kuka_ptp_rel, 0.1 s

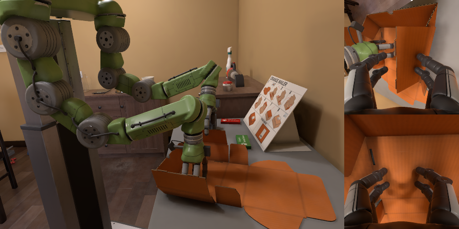R joints -18 5 30 71 131 133 60, 502 -62 817, 1 1 -100, 3 100 1, 60, tips 18 -38 146, 18 38 146, -18 38 147, -18 -37 146. L joints 2 -11 67 55 87 -140 -28, 501 83 934, -1 -52 -85, 2 85 -52, 64, tips 18 40 146, 18 -40 146, -18 -40 146, -18 40 147. Torso joints 719. Base. Camera 685 -691 1255, -36 89 -29, 93 35 -7

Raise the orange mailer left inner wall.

R: PTP_REL {A1 0.01, A2 0.05, A3 -0.04, A4 -0.04, A5 0.03, A6 -0.04, A7 0.02}
R: GRIP(70.5)
L: PTP_REL {A1 1.83, A2 4.38, A3 -2.91, A4 -2.21, A5 -1.86, A6 -0.38, A7 -2.47}
L: GRIP(69.7)
